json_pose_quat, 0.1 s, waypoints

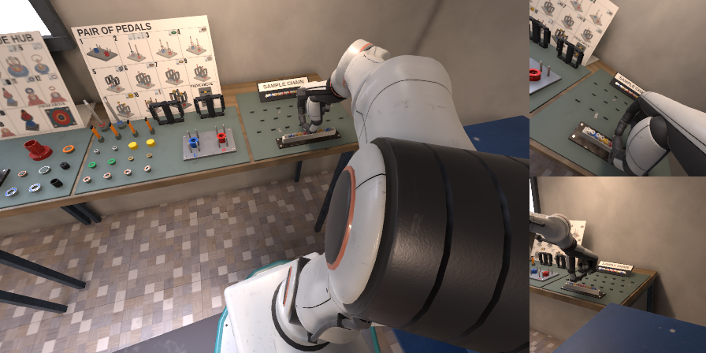R 504 -213 48, 4 5 -100, 99 -15 4, 0, tips 24 55 155, 26 77 157, 9 63 91, -14 60 82, -30 57 75. Base. Camera 11 109 510, 59 -21 -78, -36 -93 -1
{"arm": {"position": [0.504, -0.213, 0.048], "rotation": [0.004, -0.756, -0.653, -0.033], "gripper": 0.000, "thumb": [0.024, 0.055, 0.155], "index": [0.026, 0.077, 0.157], "middle": [0.009, 0.063, 0.091], "ring": [-0.014, 0.060, 0.082], "little": [-0.030, 0.057, 0.075]}, "base": [0.000, 0.000, 0.000]}

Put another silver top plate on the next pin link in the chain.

{"arm": {"position": [0.505, -0.213, 0.047], "rotation": [0.004, -0.754, -0.656, -0.030], "thumb": [0.025, 0.058, 0.152], "index": [0.027, 0.074, 0.154], "middle": [0.009, 0.063, 0.092], "ring": [-0.014, 0.059, 0.082]}}
